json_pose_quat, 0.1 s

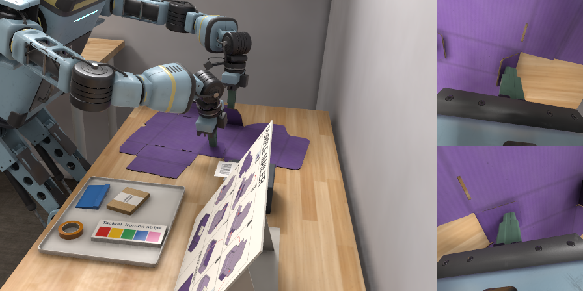R 600 -135 23, 5 33 -94, 13 93 34, 0. L 623 42 65, -2 -8 -100, 13 99 -8, 0. Base. Camera 815 -1403 656, -14 88 -45, 98 18 4
{"right": {"position": [0.600, -0.135, 0.023], "rotation": [0.015, 0.069, 0.983, 0.171], "gripper": 0.000}, "left": {"position": [0.623, 0.042, 0.065], "rotation": [0.006, -0.064, -0.997, 0.039], "gripper": 0.000}, "base": [0.000, 0.000, 0.000]}

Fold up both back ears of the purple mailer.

{"right": {"position": [0.599, -0.134, 0.020], "rotation": [0.013, 0.068, 0.983, 0.171]}, "left": {"position": [0.620, 0.017, 0.042], "rotation": [0.011, -0.064, -0.991, 0.118]}}
